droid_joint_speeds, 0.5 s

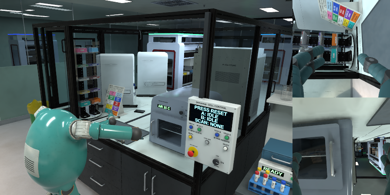R joints 70 56 -85 118 0 -84 17, 563 -200 143, 92 -16 -37, 18 98 1, 126, tips 0 -80 143, 12 79 144, -12 79 144. L joints 54 -5 -11 63 -72 -82 75, 658 206 203, 63 77 -10, -3 -10 -99, 60, tips 0 39 145, 12 -38 147, -12 -38 147. Torso joints 486. Base. Camera -739 -1279 938, 77 58 -26, 60 -80 1

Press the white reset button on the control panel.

[0.00, 0.00, 0.00, 0.00, 0.00, 0.00, 0.00, 0.00, 0.000, 0.000, 0.000, 0.000, 0.000, 0.000, 0.000, 0.000, 0.000, 0.00, 0.00, 0.00, 0.00, 0.00, 0.00, 0.00, 0.52, 0.000, 0.000, 0.000, 0.000, 0.000, 0.000, 0.000, 0.000, 0.000, 0.000, -0.022, -0.142, -0.115]
